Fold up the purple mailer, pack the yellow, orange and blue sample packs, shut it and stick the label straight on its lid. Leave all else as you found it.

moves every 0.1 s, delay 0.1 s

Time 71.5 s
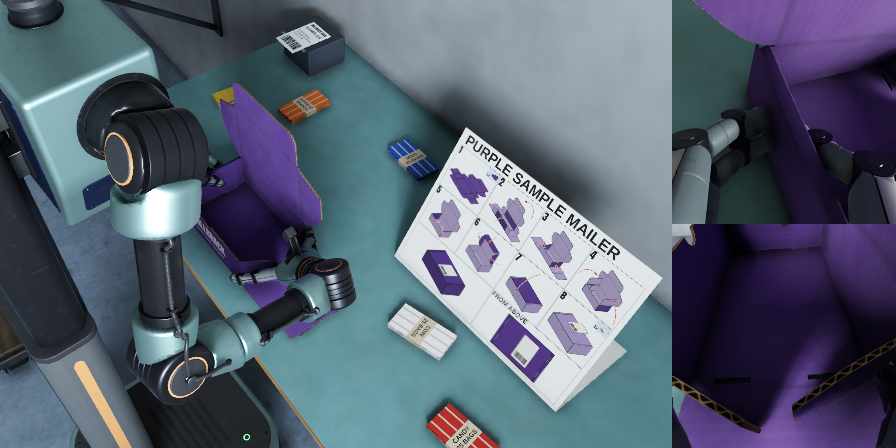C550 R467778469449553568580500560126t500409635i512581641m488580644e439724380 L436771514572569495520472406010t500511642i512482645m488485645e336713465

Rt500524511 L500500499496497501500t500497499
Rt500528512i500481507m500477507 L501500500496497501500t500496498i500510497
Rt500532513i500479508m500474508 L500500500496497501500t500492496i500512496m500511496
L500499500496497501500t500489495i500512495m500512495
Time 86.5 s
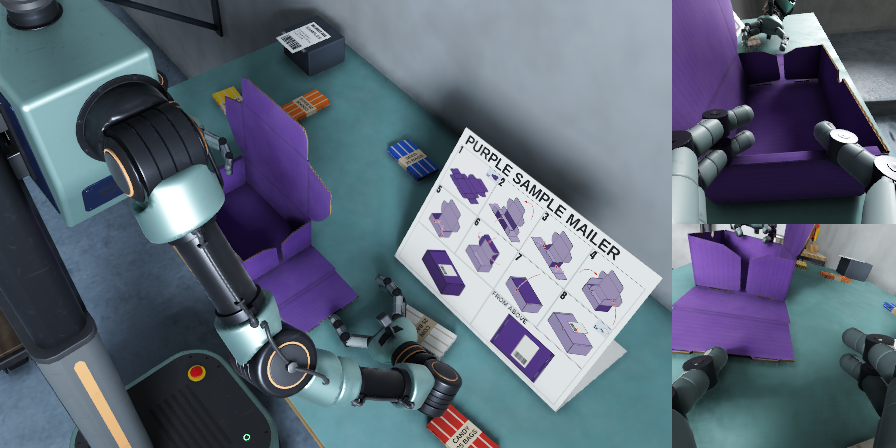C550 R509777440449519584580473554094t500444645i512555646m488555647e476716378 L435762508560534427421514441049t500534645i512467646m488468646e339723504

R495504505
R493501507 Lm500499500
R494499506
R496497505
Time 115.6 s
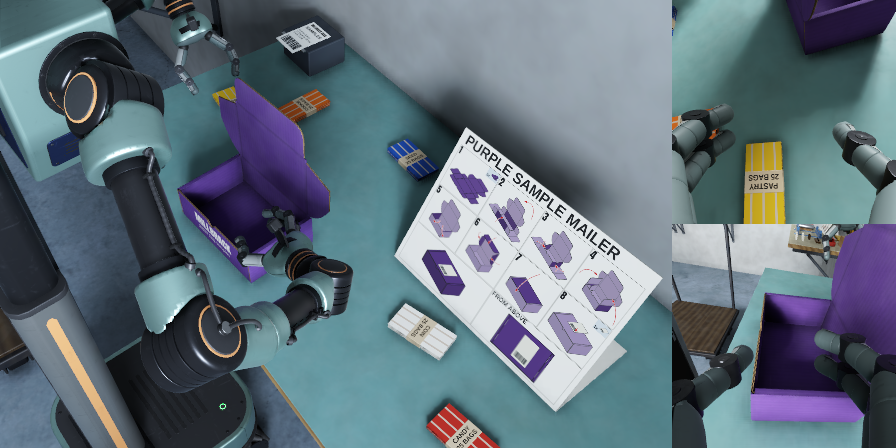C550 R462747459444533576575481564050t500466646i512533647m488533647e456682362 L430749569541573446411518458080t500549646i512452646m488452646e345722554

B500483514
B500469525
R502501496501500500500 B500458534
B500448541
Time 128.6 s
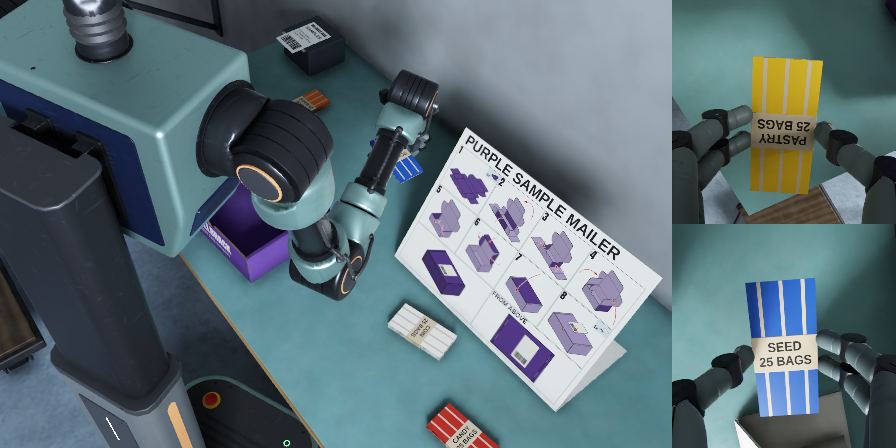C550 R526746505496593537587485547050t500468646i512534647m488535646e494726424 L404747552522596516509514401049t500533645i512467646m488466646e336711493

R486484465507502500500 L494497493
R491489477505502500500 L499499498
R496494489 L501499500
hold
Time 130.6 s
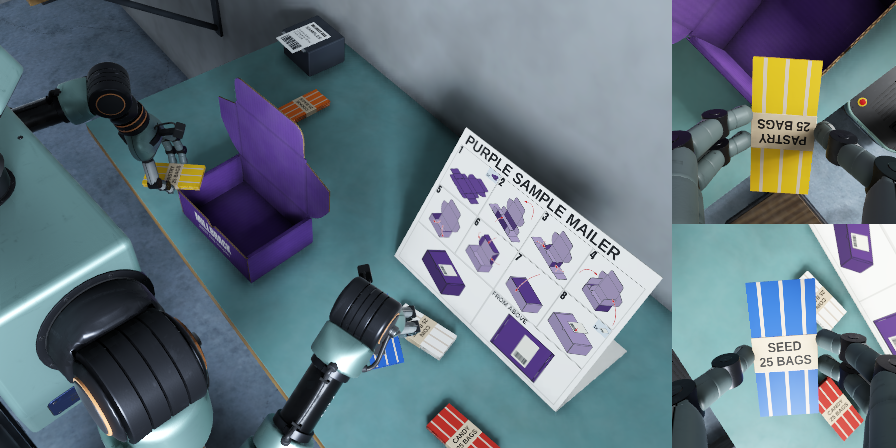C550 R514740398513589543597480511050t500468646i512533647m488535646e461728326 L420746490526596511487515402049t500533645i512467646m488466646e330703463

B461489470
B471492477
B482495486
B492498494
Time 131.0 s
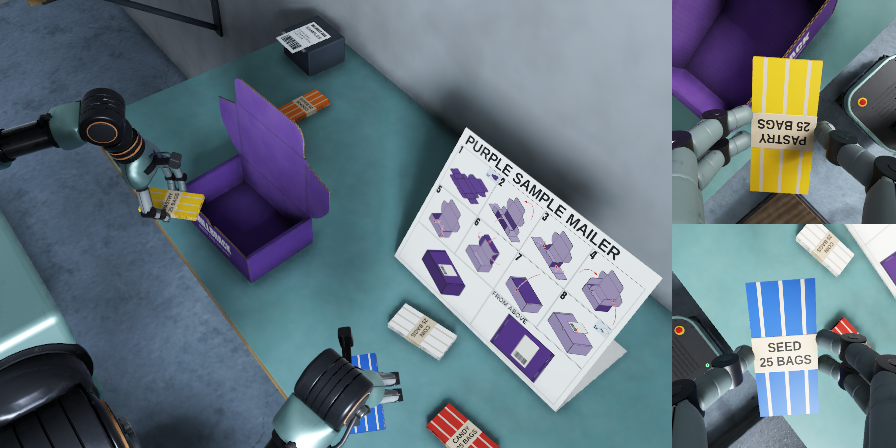C550 R507740374517589542598480503050t500468646i512533647m488535646e447728305 L421745474527596509479515403049t500533645i512467646m488466646e329703454

L502502503499500500500
hold
hold
L499498498
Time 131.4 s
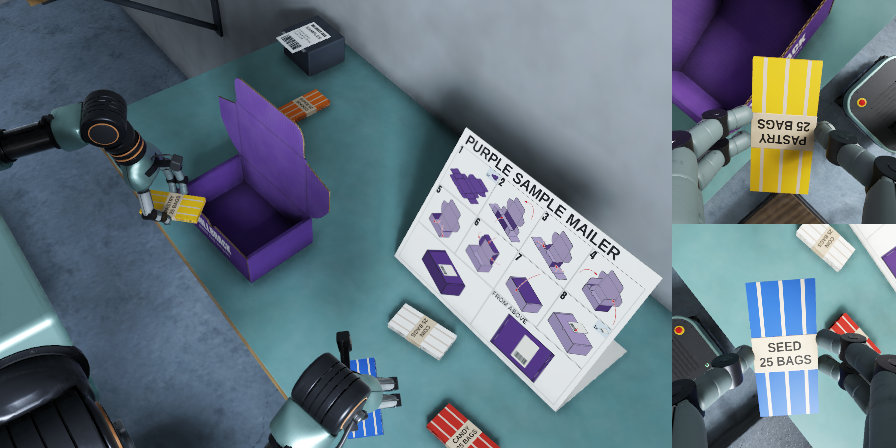C550 R507740374517589542598480503050t500468646i512533647m488535646e446728303 L422746475527596508478514403049t500533645i512467646m488466646e329703453

hold
hold
hold
hold
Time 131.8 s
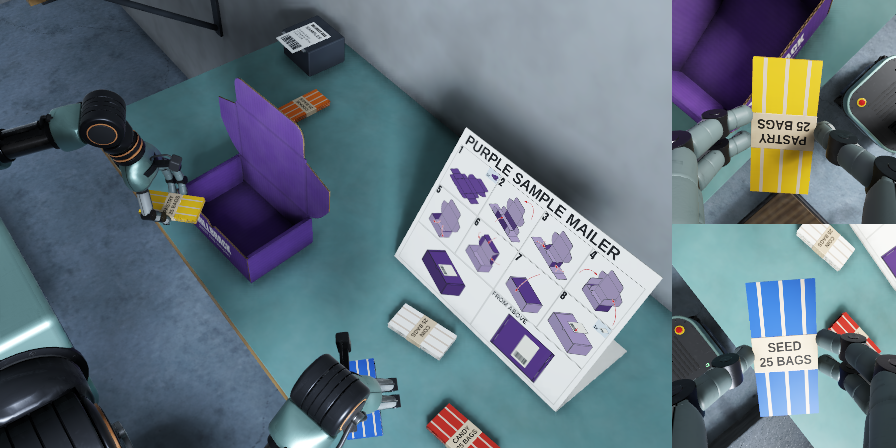C550 R506740373517589542598480503050t500468646i512533647m488535646e445728303 L421746474527596508478514403049t500533645i512467646m488466646e328702453

L508501504499492500500
L517502509498484500500
L525504512496478501500
L531505514495473501500
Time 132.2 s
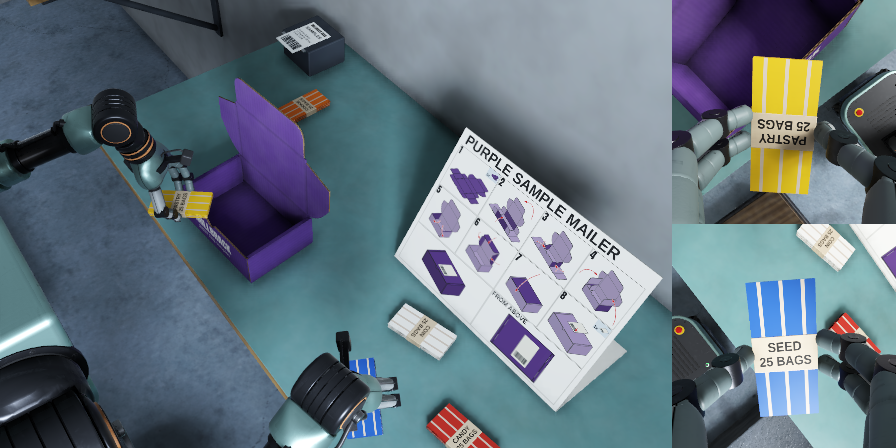C550 R507740374517589542598480503050t500468646i512533647m488535646e446728303 L426747477526596510494512401049t500533645i512467646m488466646e336710449

L533505516496470501500
L534505516496470501500
L532505516496471501500
L530505516496471501500
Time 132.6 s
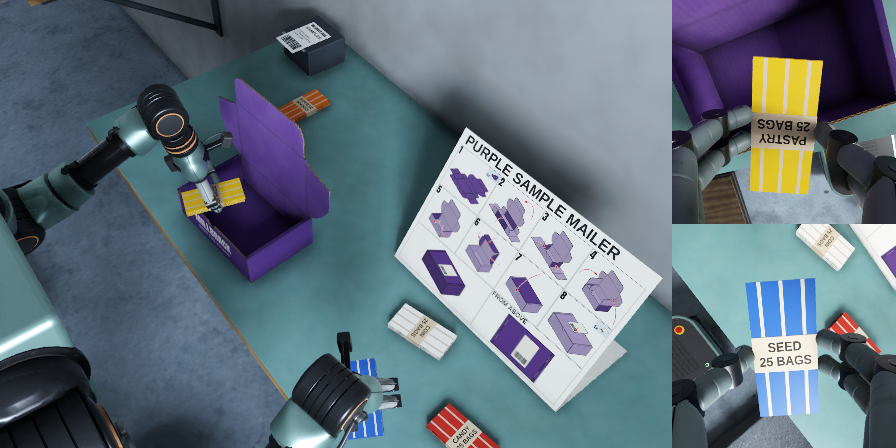C550 R507740373517589542598480503050t500468646i512533647m488535646e445728303 L441750485520597512537504407049t500533645i512467646m488466646e363722440

L526504514496475500500
L520503510497481500500
L511501505499490500500
hold
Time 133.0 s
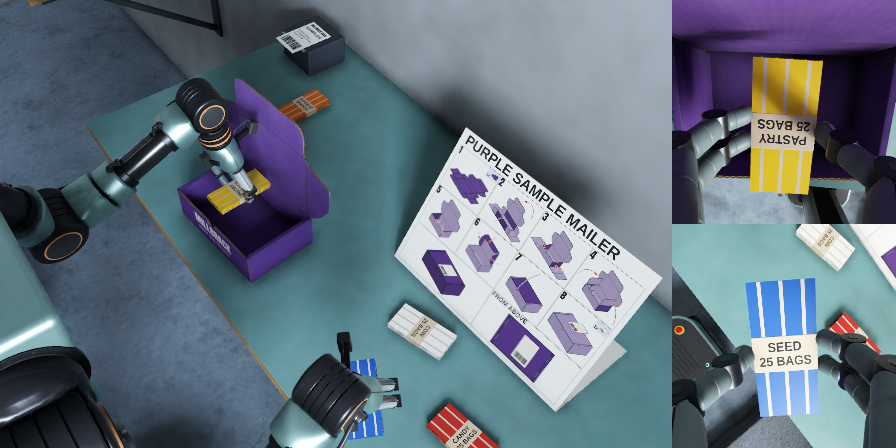C550 R507740373517589542598480503050t500468646i512533647m488535646e445728303 L452752490514598512566500424049t500533645i512467646m488466646e381721440

hold
hold
hold
hold
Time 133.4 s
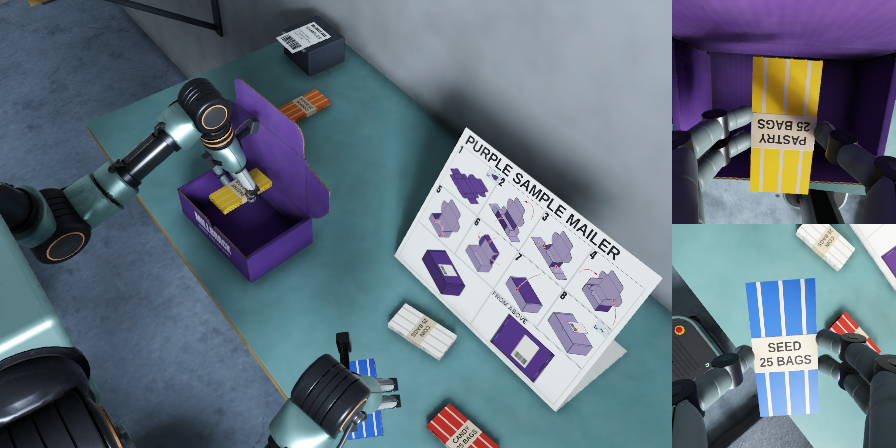C550 R507740373517589542598480503050t500468646i512533647m488535646e445728303 L452752490514598512566500425049t500533645i512467646m488466646e382721440

L501515500
R499499499 L502531501
L501540500
L500542499
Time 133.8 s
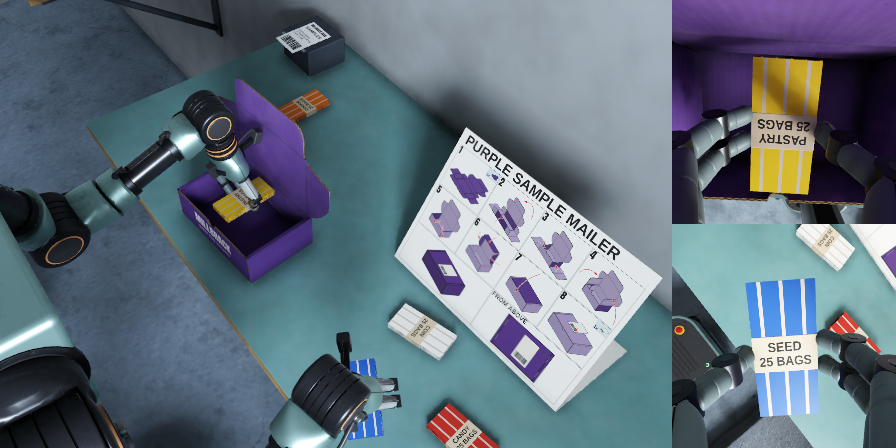C550 R507740373517589542598480503050t500468646i512533647m488535646e445728303 L453761491514598512566500425049t500533645i512467646m488466646e382722438

L499536499
L499528499
L499518499
L499511499
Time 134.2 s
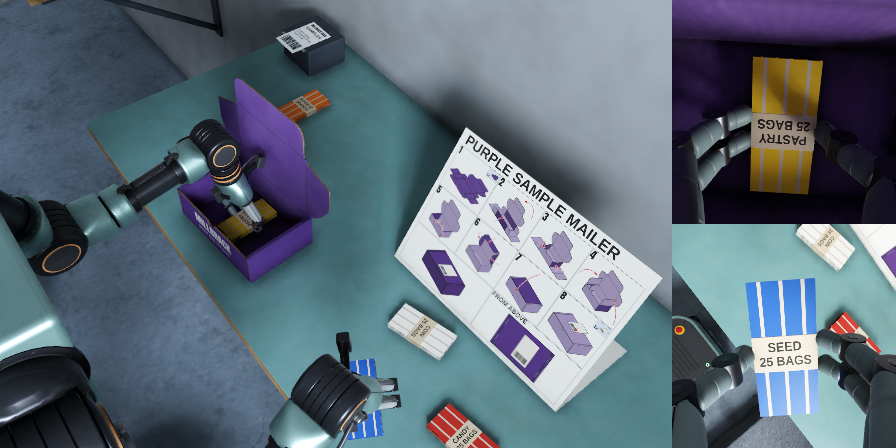C550 R507740373517589542598480503050t500468646i512533647m488535646e445728303 L452776491514598512566500425049t500533645i512467646m488466646e381723435

hold
hold
hold
Lt500497500i500505499m500501501
Lt500499500i500502500m500501500
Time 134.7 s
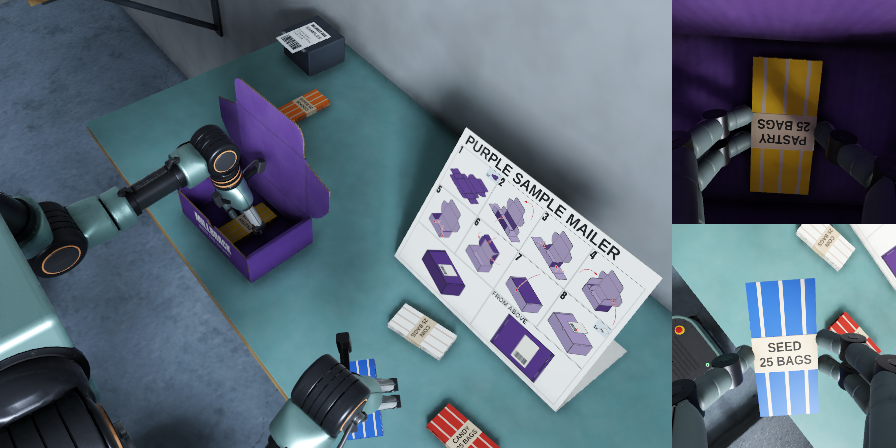C550 R507740373517589542598480503050t500468646i512533647m488535646e445728303 L452778491514598512566500425049t500533645i512467646m488466646e381723434

Lt500501500i500499500m500499500
Lt500502500i500497500m500498500
Lt500503500i500496500m500496500
L499500500t500504500i500496500m500495500
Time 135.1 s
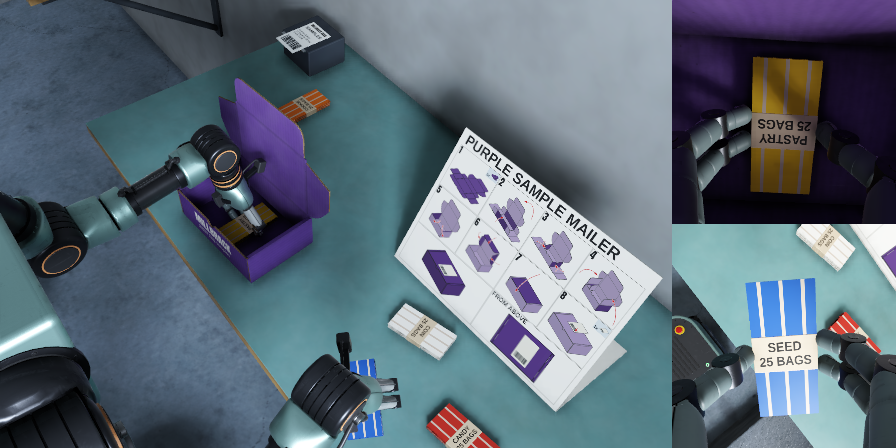C550 R507740373517589542598480503050t500468646i512533647m488535646e445728303 L453778491514598512566500425052t500535645i512466646m488466646e381723434

Lt500505500i500495500m500492500
Rt500504499i500493499 Lm500492501
Lt500503500m500492501
Lm500493501
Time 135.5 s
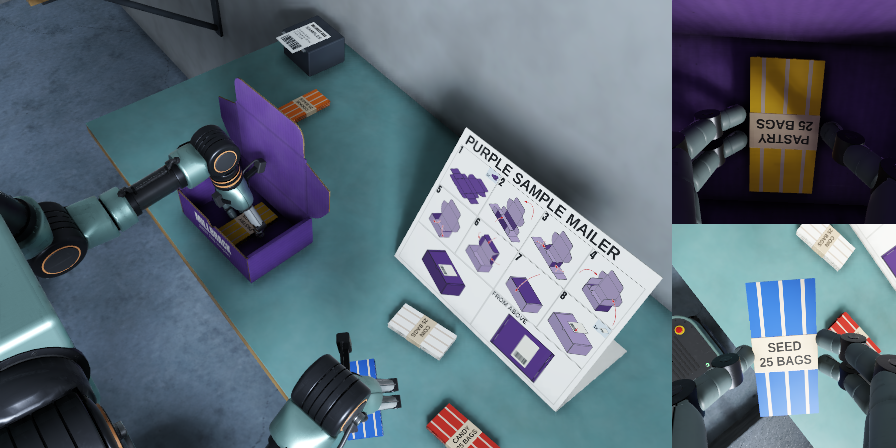C550 R507740373517589542598480503050t500468646i512533647m488535646e445728303 L453778491514598512566500425061t500540645i512461646m488461646e381723434

L499499500
L499492500m500494501
L499482500t500505500i500495500m500491500
L500465499t500509500i500491500m500494500
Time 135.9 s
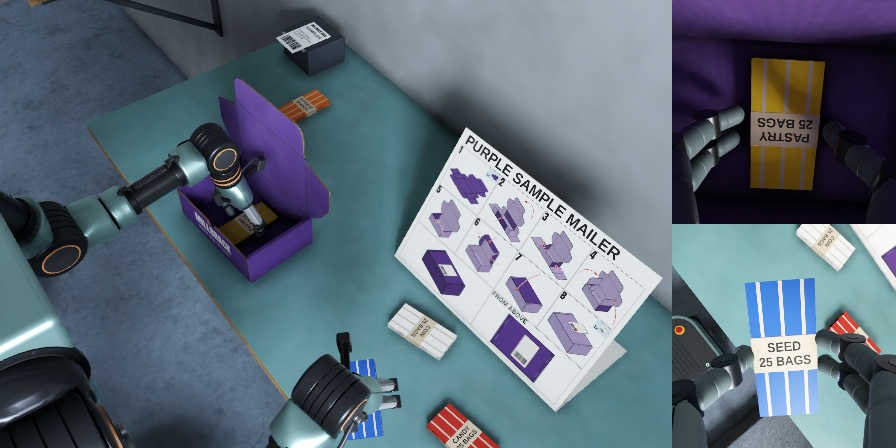C550 R507740373517589542598480503050t500467646i512533647m488534646e445728303 L452776491514598512566500425067t500541645i512460646m488454647e381723435

L498450500m500498500
L491445508500500498500m500501500
L482450517501499497500
L470461528501499495500
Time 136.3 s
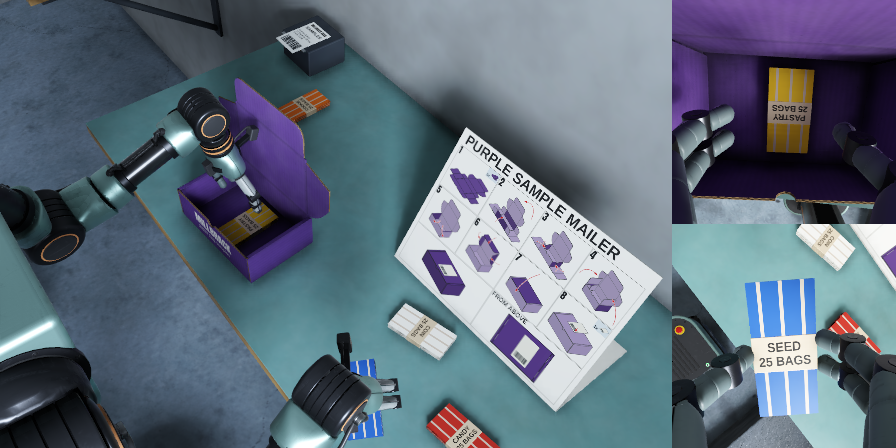C550 R507740373517589542598480503050t500467646i512533647m488534646e445728303 L449753495517598514566499425081t500550645i512452646m488451647e377720443

L462471537501499493500
L457476542501499493500
L457479543501500493500
L460480545501501494500
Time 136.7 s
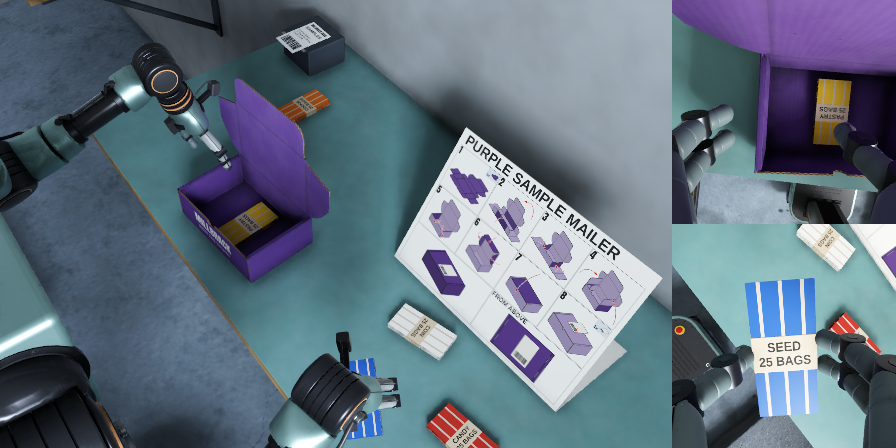C550 R507740373517589542598480503050t500467646i512533647m488534646e445728303 L434743510525596515567494426081t500550645i512451646m488451647e358711457

L465481545501501496500
L474480549501501498500
L484477554501500499500
L496475555500497499500
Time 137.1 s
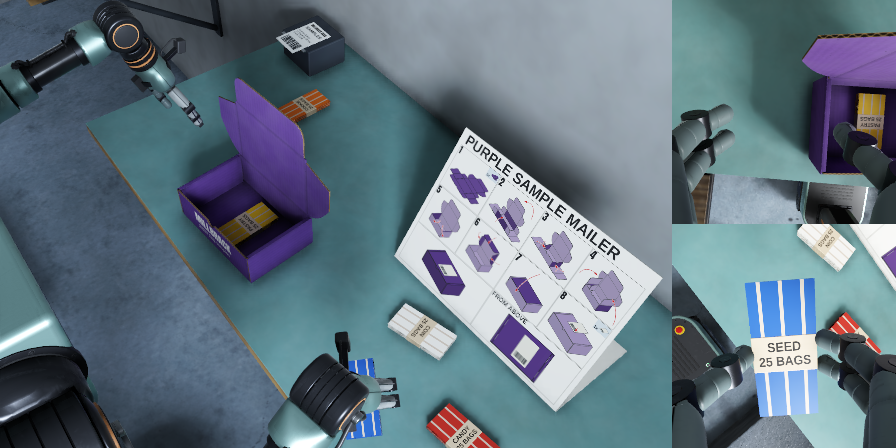C550 R506740373517589542598480503050t500467646i512533647m488534646e445728303 L421735532530594516565492425081t500550645i512451646m488451647e342693470

L508476552500495499500
L528483540500495501500
L546492524500497504500
L558504503501500507500
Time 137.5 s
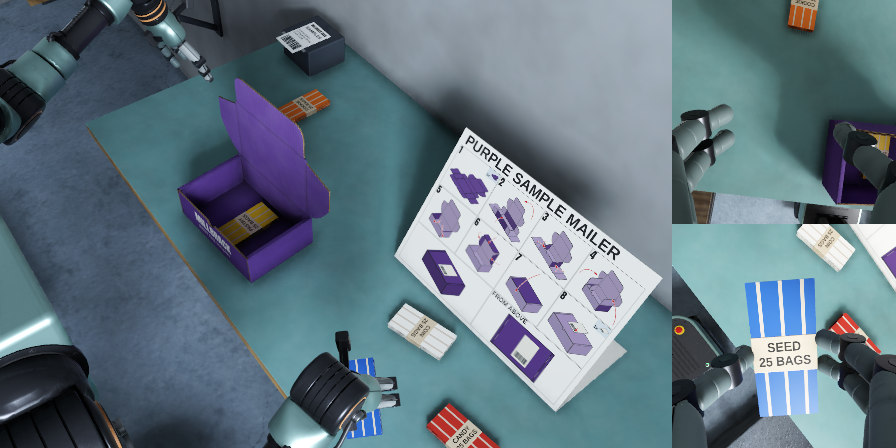C550 R506740374517589542598480503050t500467646i512533647m488534646e445728303 L427727552530594516570490429081t500550645i512451646m488451647e363690477

L560512488502503508500
L550514483502504508500
L537511485502503506500
L518505490501501503500
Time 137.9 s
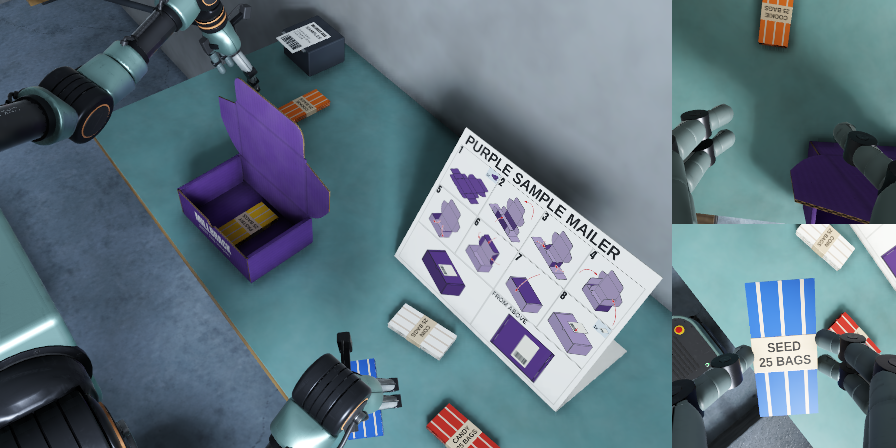C550 R507740373517589542598480503050t500467646i512533647m488534646e445728303 L450732549520597516567498426081t500550645i512451646m488451647e392687474

hold
L499499499
hold
hold
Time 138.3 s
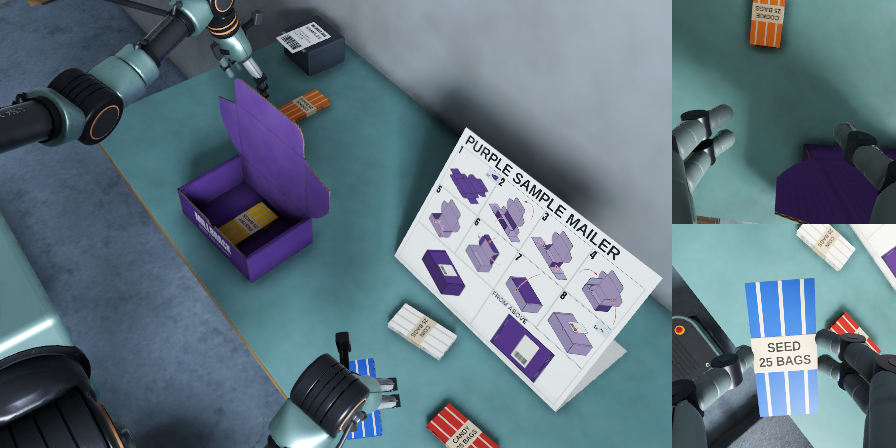C550 R506740373517589542598480503050t500467646i512533647m488534646e445728303 L453733548519597517567500426081t500550645i512451646m488451647e397687473

hold
hold
L499498498
hold
hold
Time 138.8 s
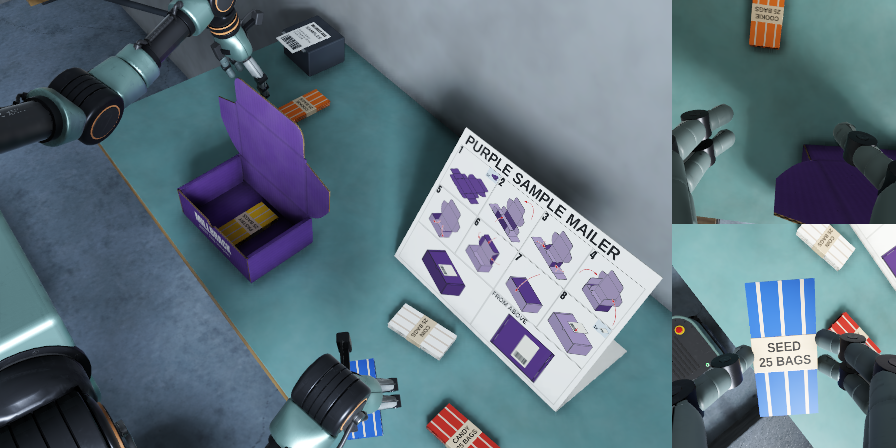C550 R507740373517589542598480503050t500467646i512533647m488534646e445728303 L453733548519597517567500426081t500550645i512451646m488451647e397687473

hold
hold
B503506497
B509516491
B516528484
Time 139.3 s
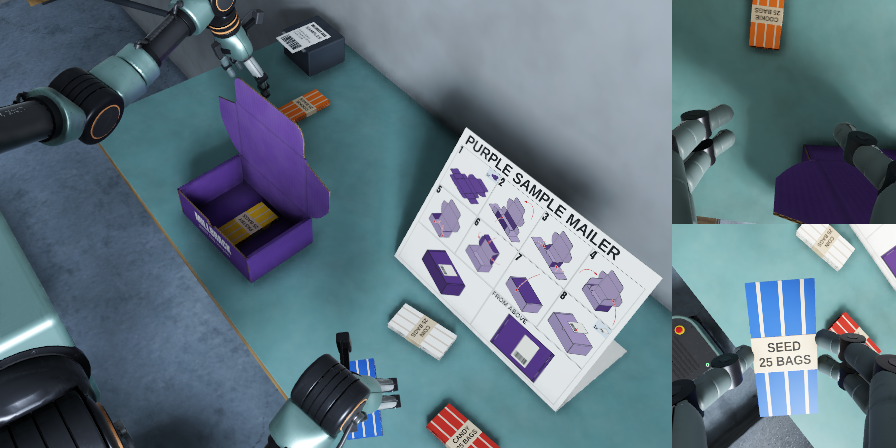C550 R507740373517589542598480502050t500467646i512533647m488534646e445728304 L454732548519597517567500425081t500550645i512451646m488451647e397687474

B522538479
B526546475
B530552472
B531554470
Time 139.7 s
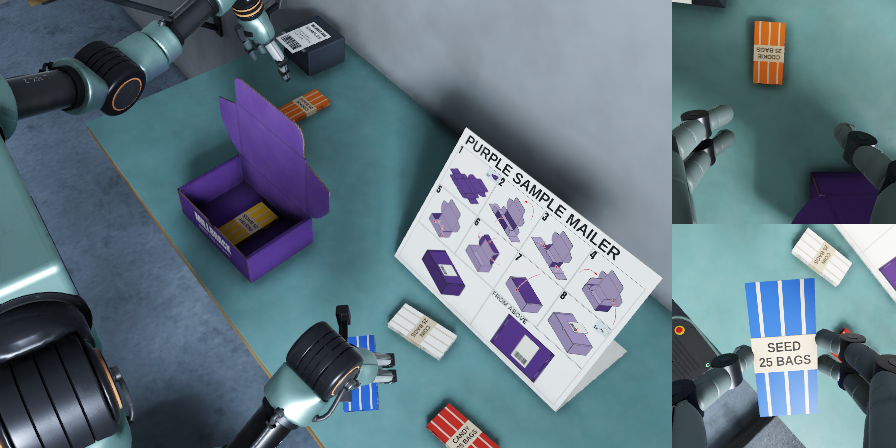C550 R506740386520589541598480495050t500467646i512533647m488534646e440728318 L465733564520597515561500421081t500550645i512451646m488451647e403686491

B531553470
B530550471
B527545474
B522538478
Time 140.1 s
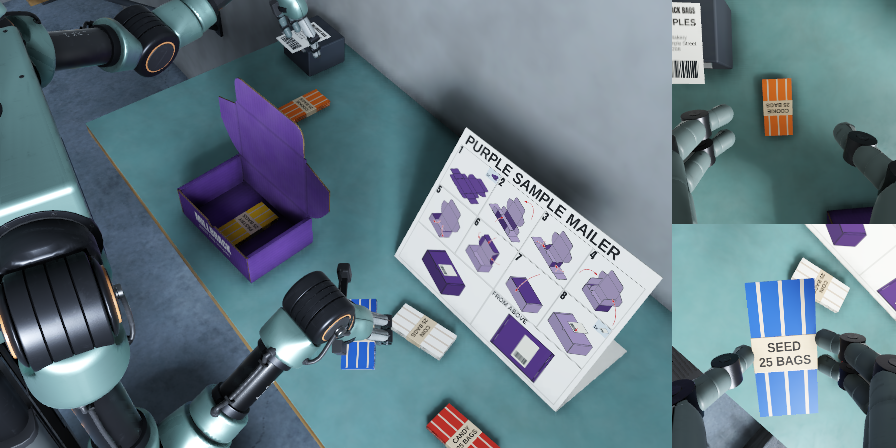C550 R507740404524589538597480486050t500467646i512533647m488534646e434728345 L484733586521597513553500415081t500550645i512451646m488451647e416687521

B516529483
B511519489
B505509495
hold
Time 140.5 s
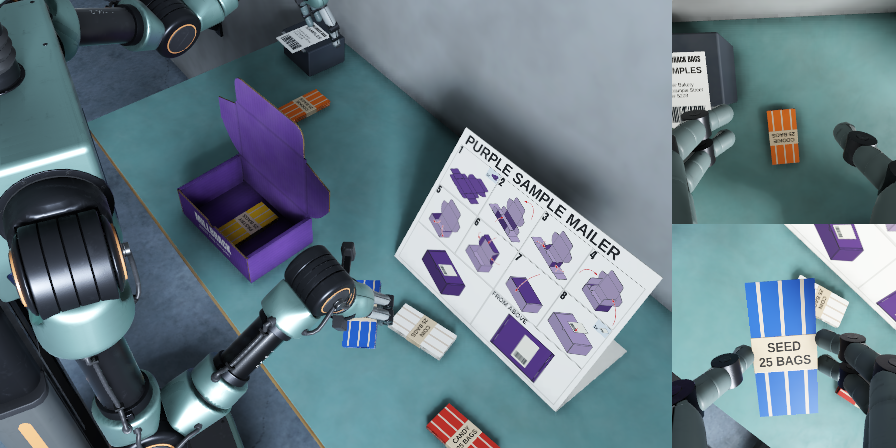C550 R508740411525589537596480482050t500467646i512533647m488534646e433728353 L492734593522597512550500413081t500550645i512451646m488451647e420687530

hold
hold
hold
hold
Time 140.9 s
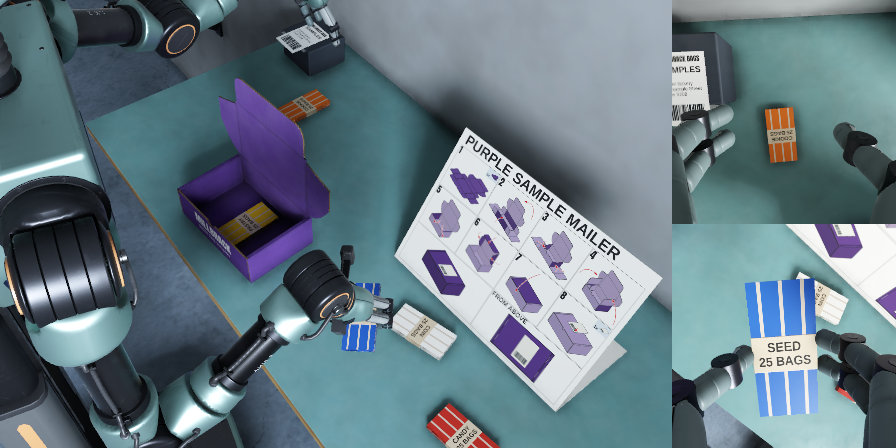C550 R507740409525589538596480482050t500467646i512533647m488534646e433728353 L491733591522597513550500413081t500550645i512451646m488451647e421687530

hold
hold
hold
hold
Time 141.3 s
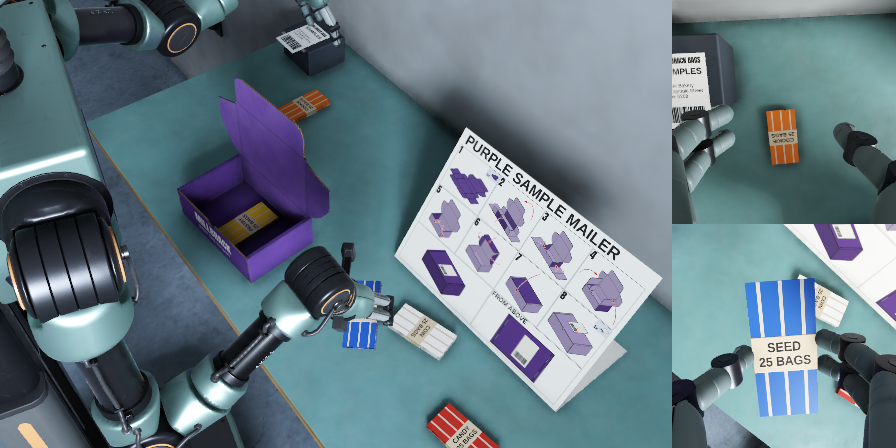C550 R508740410525589537596480482050t500467646i512533647m488534646e433728354 L492733592522597512550500413081t500550645i512451646m488451647e421687530

L485517490499496501500
L471537482498491503500
L466545478498490504500
L468541480498491503500
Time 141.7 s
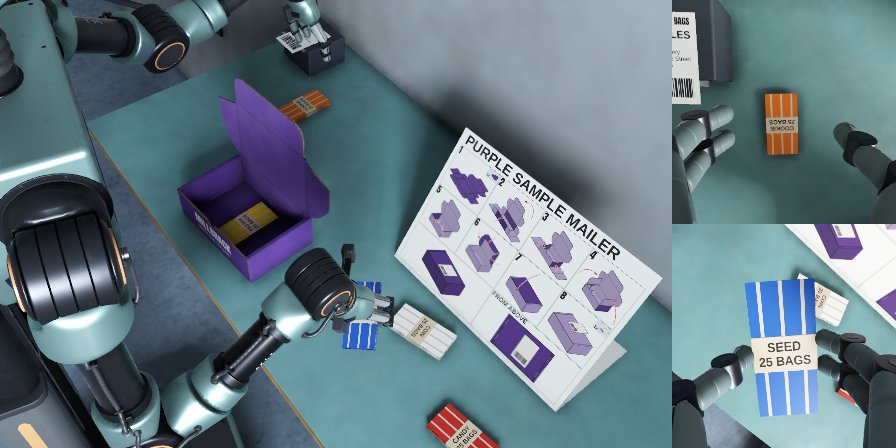C550 R508740410525589537596480482050t500467646i512533647m488534646e433728354 L484744587518598513557500418081t500550645i512451646m488451647e414694529

L480525487498494502500
L493507494
L500499498500500500500
hold
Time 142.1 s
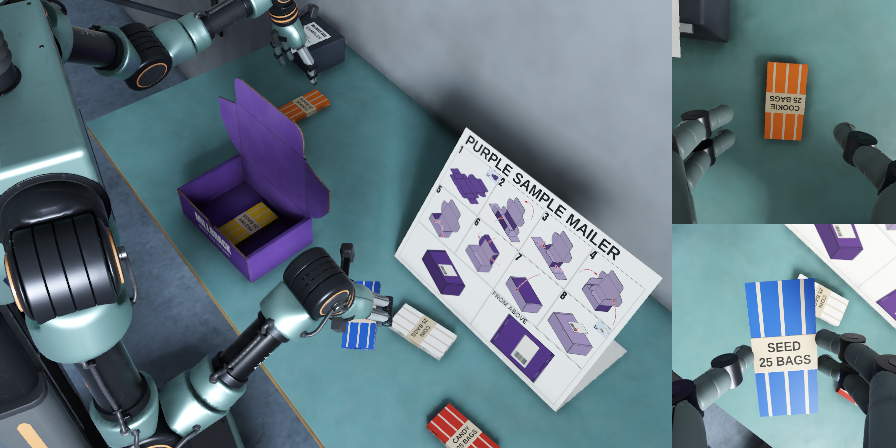C550 R507740410525589537596480482050t500467646i512533647m488534646e433728354 L477753583515598512563500422081t500550645i512451646m488451647e406703526

L500501499t500495500i500505500m500504500
L500513500m500505500
L502527500500501500500t500499500i500501500m500501500
L503538500t500497500i500502500m500502500
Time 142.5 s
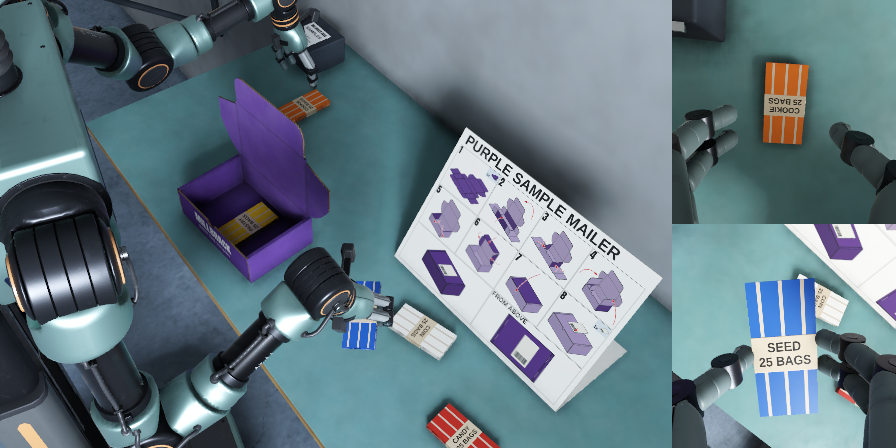C550 R507740410525589537596480482050t500467646i512533647m488534646e433728354 L477757583515598512563500422074t500546645i512455646m488454647e406703526

L503540499t500499500m500502500
L501536499i500503500
L500531499t500495500i500506500m500506500
L499519499t500499500i500500501m500501500
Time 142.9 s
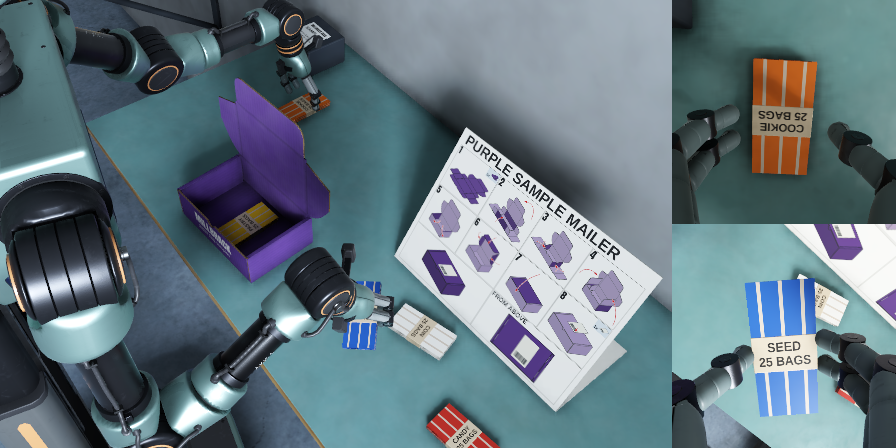C550 R508740410525589537596480482050t500467646i512533647m488534646e433728354 L479775583515598511562500422071t500545645i512457646m488456647e411702523

L499510499t500501500i500499500
L499503499t500502500
hold
Lm500498500
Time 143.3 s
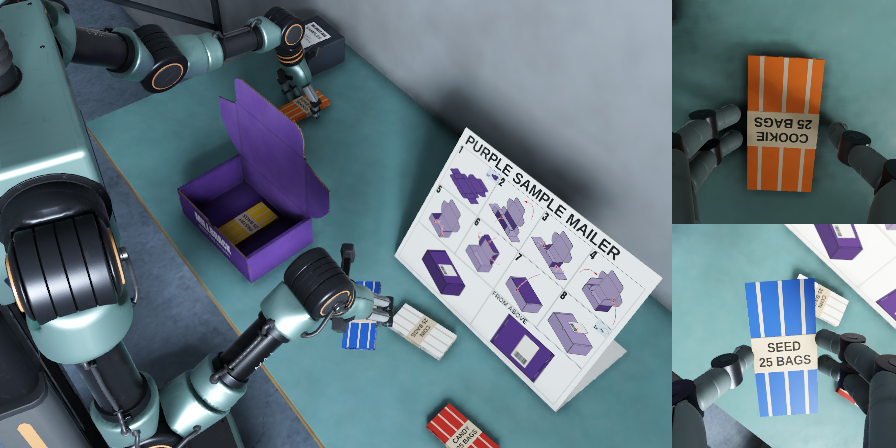C550 R507740410525589537596480482050t500467646i512533647m488534646e433728354 L479779583515598512562500422070t500544645i512457647m488457646e414701523

Lt500496500i500504500m500504500
Lt500495500i500505500m500505500
Lt500495500i500505500
Lt500495500i500505500m500505500
Lt500495500i500505500m500505500
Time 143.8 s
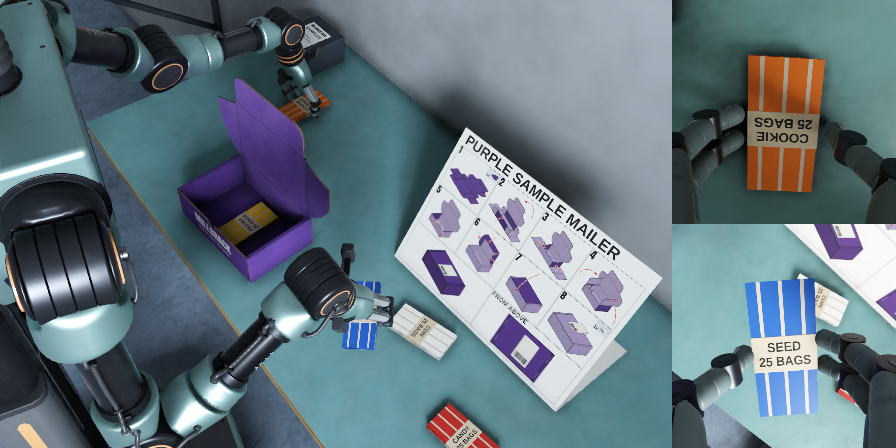C550 R508740410525589537596480482050t500467646i512533647m488534646e433728354 L479779583515598512562500422063t500540645i512461646m488459646e414701523

Lt500495500i500505500m500505500
Lt500499500i500501500m500505500
Lt500501500m500505500
Lm500505500
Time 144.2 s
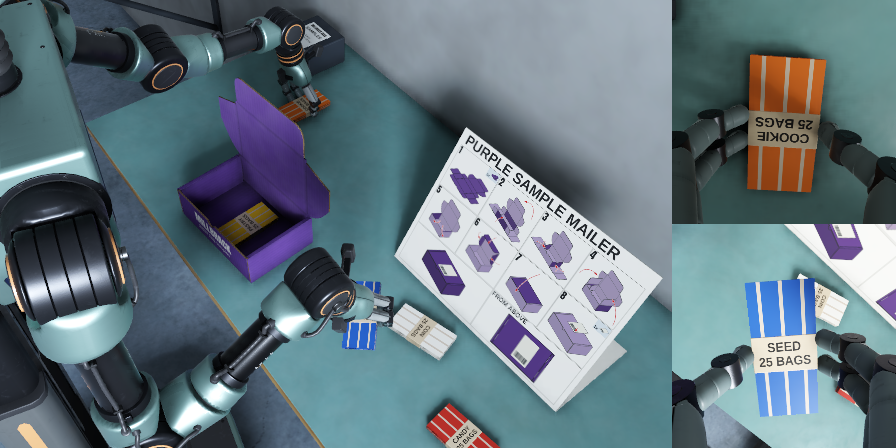C550 R508740410525589537596480482050t500467646i512533647m488534646e433728354 L479779583515598512562500422056t500537645i512464647m488463646e414701523

Lm500505500
Lm500505500
Lt500498500i500502500m500501500
Lt500494499i500504499m500503499
Lt500493499
Li500504500m500505500
Li500504500
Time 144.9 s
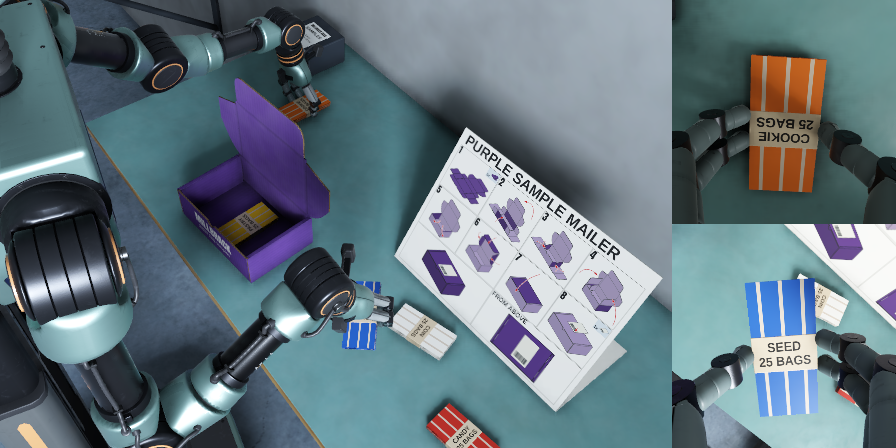C550 R508740410525589537596480482050t500467646i512533647m488534646e433728354 L479779583515598512562500422053t500536645i512465646m488465646e414701523

Li500505500m500506500
hold
Lt500495499i500505499
L499498499
L499493499
L499484500
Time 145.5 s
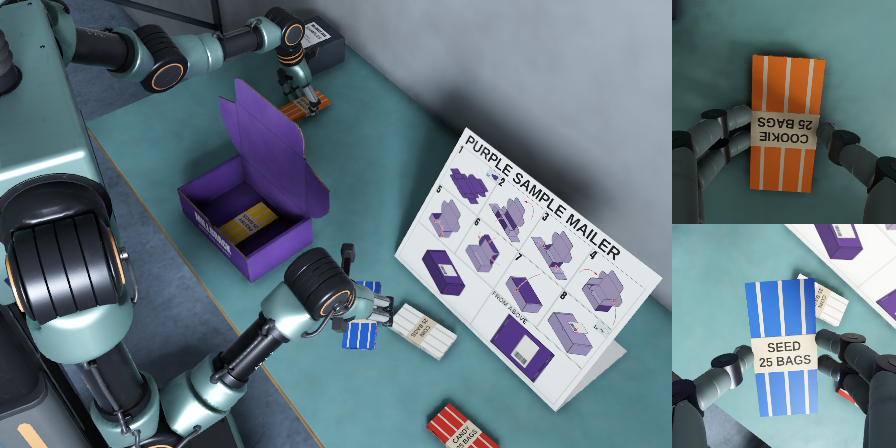C550 R508740410525589537596480482050t500467646i512533647m488534646e433728354 L479779583515598512562500422051t500535645i512467646m488466646e414701523

L499469500
L496457501
L486456507500499500500
L475459514500498501500
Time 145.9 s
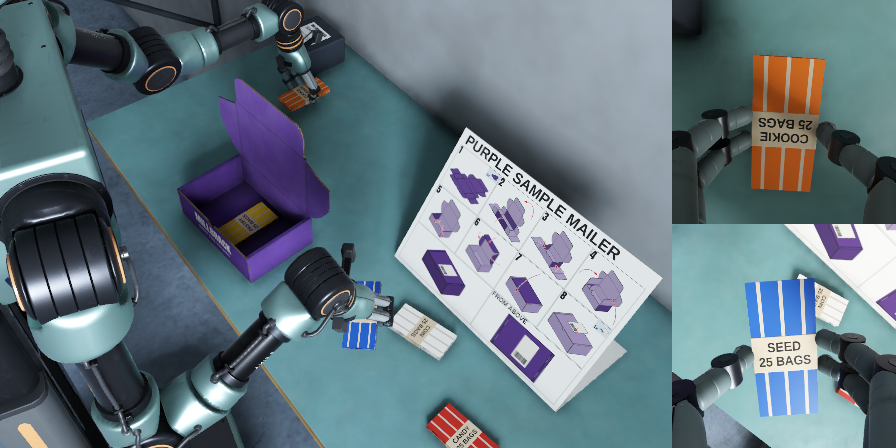C550 R508740410525589537596480482050t500467646i512533647m488534646e433728354 L478767583515598512562500422050t500535645i512467646m488467646e409703524

L467464520500497502500
L466470521500496502500
L470476519499497502500
L476481514499498502500
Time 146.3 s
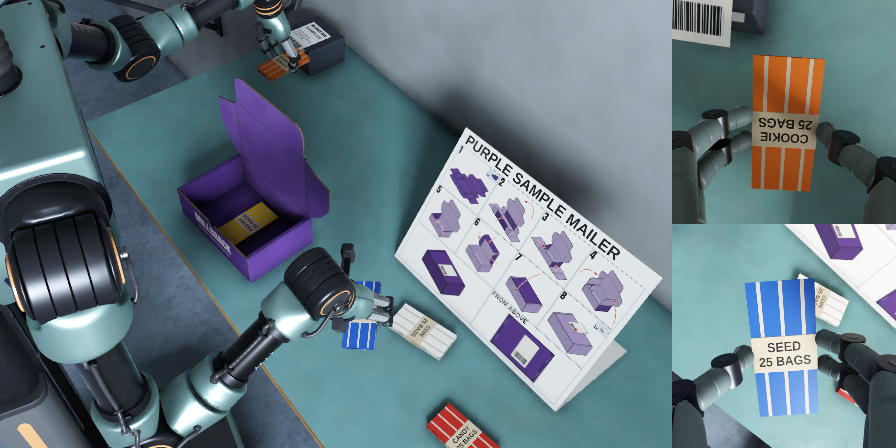C550 R507740410525589537596480482050t500467646i512533647m488534646e433728354 L465752591512598513566502425050t500534645i512467646m488467646e399701531

L487488507
hold
hold
hold
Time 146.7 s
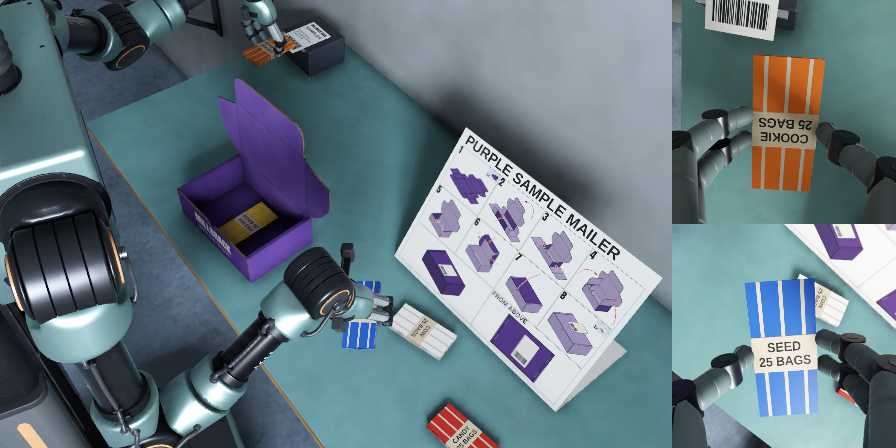C550 R507740410525589537596480482050t500467646i512533647m488534646e433728354 L459747596510599512567502426050t500534645i512467646m488467646e395698535

L499499499
B494498500
B484494500
B472489500
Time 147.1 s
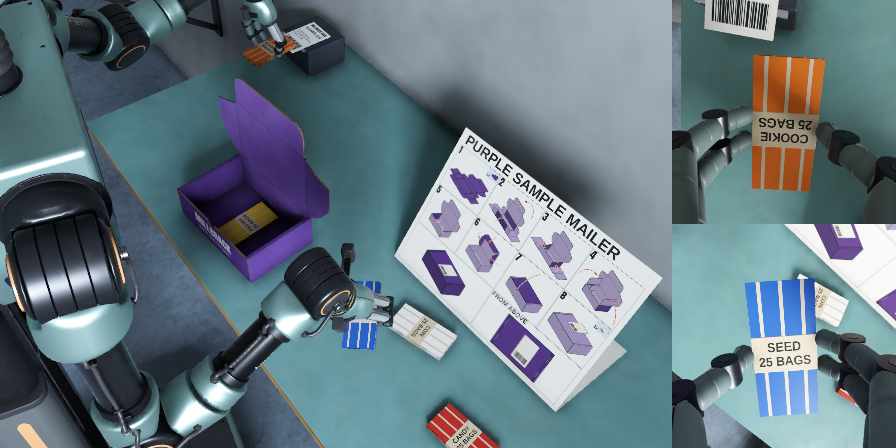C550 R507740410525589537596480482050t500467646i512533647m488534646e432728353 L459747595510599512567502426050t500534645i512467646m488467646e394698534

B462484500
B454481501
B448479501
B443478500
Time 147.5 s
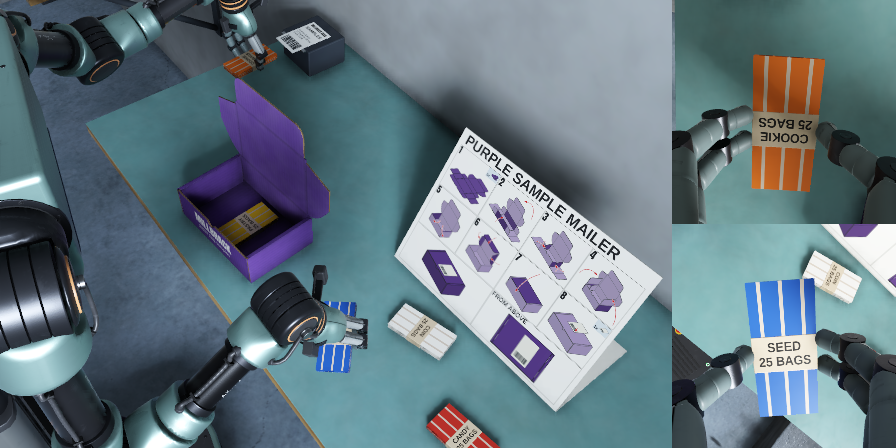C550 R495740397525589537596480482050t500467646i512533647m488534646e420728340 L447747583510599512567502426050t500534645i512467646m488467646e381698522

B442477500
B442477501
B446478501
L500498498 B450480500
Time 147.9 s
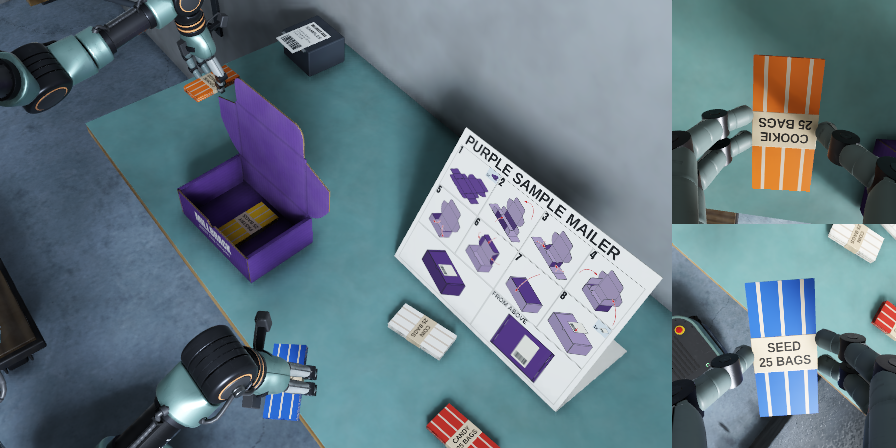C550 R476740378525589537596480482050t500467646i512533647m488534646e401728322 L427747564510599512567502426050t500534645i512467646m488467646e363698502

B458483500
B467486500
B477490500
B488495500
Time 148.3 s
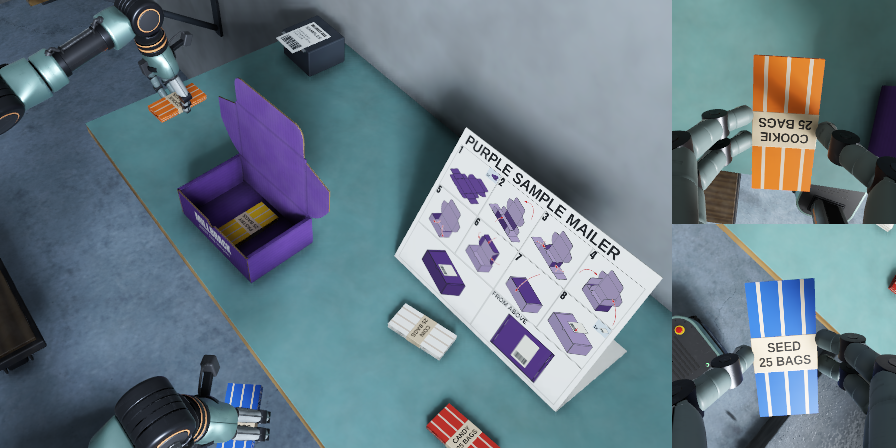C550 R461740362526589538596480482050t500467646i512533647m488534646e387728307 L412746548510599513567502426050t500534645i512467646m488467646e349698487

hold
hold
hold
hold
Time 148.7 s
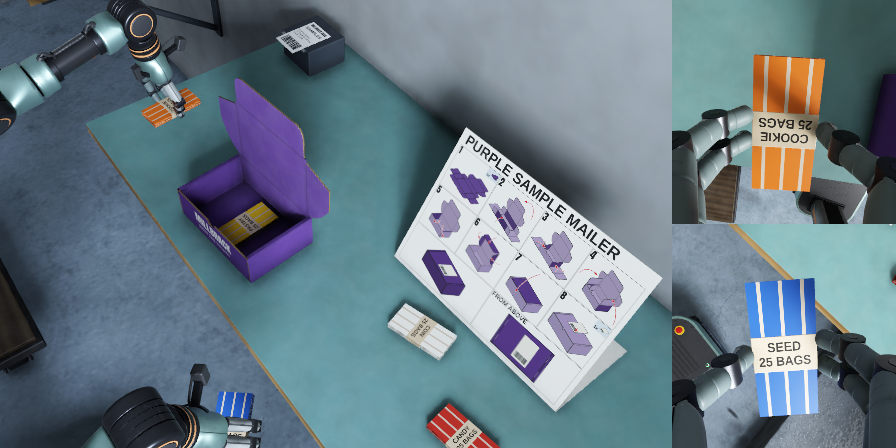C550 R459740361525589538596480482050t500467646i512533647m488534646e385728304 L411747546510599512567502426050t500534645i512467646m488467646e347698485

hold
hold
hold
hold
